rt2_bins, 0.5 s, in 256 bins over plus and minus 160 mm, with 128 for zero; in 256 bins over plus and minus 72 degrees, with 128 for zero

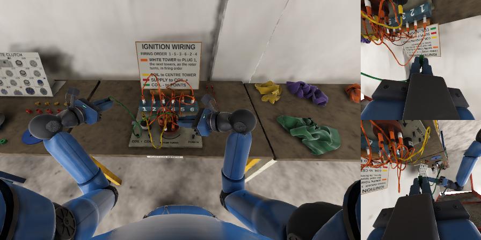R 434 -6 277, 35 81 -47, -92 39 0, 10. L 527 311 289, 84 -37 -40, 48 85 24, 11. Base. Head 0 52. Camera 105 -2 710, 62 0 -79, 0 -100 0

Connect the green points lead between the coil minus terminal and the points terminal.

0 128 128 128 128 128 128 254 128 128 128 128 128 128 254 116 71 128 128 128
